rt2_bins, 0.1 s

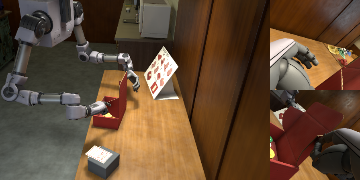R 420 -224 930, 36 44 -82, 35 75 55, 0, tips 32 78 94, 26 110 122, 5 40 64, -11 37 58, -27 36 54. L 462 113 959, -18 -95 -25, -98 17 7, 68, tips 15 -5 124, 24 -86 125, 5 -90 125, -15 -92 122, -39 -100 104. Base. Camera 849 -1350 1763, -20 85 -49, 97 25 5

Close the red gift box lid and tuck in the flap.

0 127 131 128 128 128 128 255 128 128 128 128 128 128 128 128 128 128 128 128 128 128 128 126 125 128 128 128 128 96 128 127 128 128 129 128 128 129 128 128 129 128 128 128 128 128 128 128
